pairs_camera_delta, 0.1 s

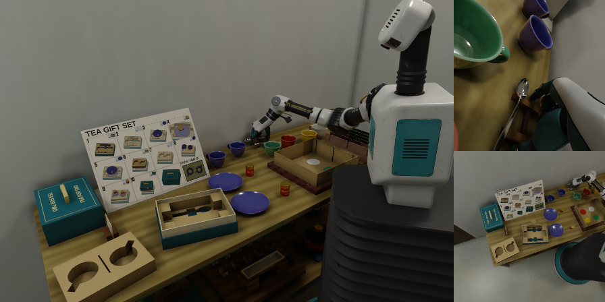R 165 -49 1612, -7 78 62, -91 20 -35, 54, tips 15 0 125, 15 94 125, 6 44 75, -10 40 66, -21 39 59. Base. Camera 673, -3 -90 -43

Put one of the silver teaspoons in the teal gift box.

position x=+0 y=+0 z=+0 grip=-4 thumb thumb_x=+0 thumb_y=+4 thumb_z=+0 index index_x=+0 index_y=-5 index_z=+0 middle middle_x=+0 middle_y=+0 middle_z=+0 ring ring_x=+0 ring_y=+0 ring_z=+0 little little_x=+0 little_y=+0 little_z=-1
